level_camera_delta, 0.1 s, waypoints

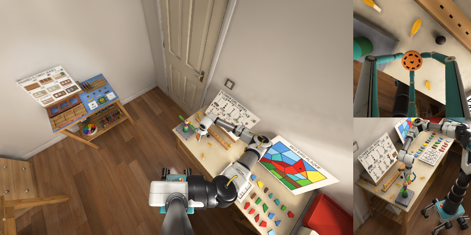R 212 1090 402, -1 100 0, 70 0 -71, 55, tips 0 -34 199, 29 17 199, -29 17 199. Base. Camera 1155, 0 87 49, 100 0 0

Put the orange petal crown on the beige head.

R496416554499501500486t500510498i487493497m512493497 B500500500
